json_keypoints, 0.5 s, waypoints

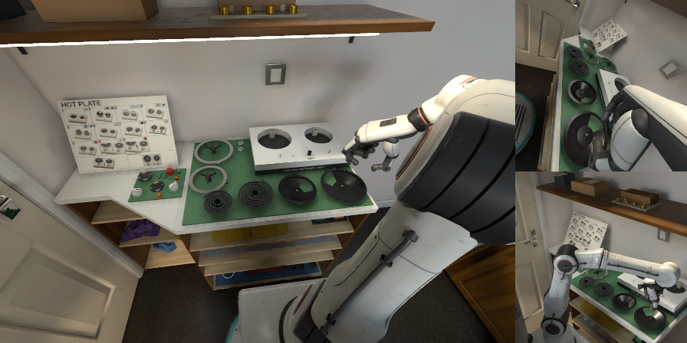R 454 -263 162, -1 -4 -100, 59 81 -4, 24, tips 23 31 157, 24 91 157, 9 62 105, -14 57 94, -30 55 85. Base. Head -7 46. Camera 21 145 631, 69 -8 -72, -12 -99 0
{"arm": {"points": [455.4, -258.9, 281.5, 441.0, -281.1, 162.5, 466.7, -245.6, 160.8], "thumb": [22.6, 31.2, 157.3], "index": [24.4, 90.7, 157.1], "middle": [8.6, 61.9, 105.4], "ring": [-13.8, 57.1, 94.1], "little": [-30.3, 55.5, 85.0]}, "base": [0.0, 0.0, 0.000], "head": [-0.120, 0.800]}

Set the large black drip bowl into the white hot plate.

{"arm": {"points": [485.0, -255.1, 225.8, 480.0, -272.6, 106.5, 487.8, -248.1, 105.3], "thumb": [24.3, 45.2, 153.7], "index": [25.7, 83.3, 155.6], "middle": [8.6, 62.0, 105.0], "ring": [-13.7, 57.4, 93.9], "little": [-29.8, 55.5, 84.8]}}
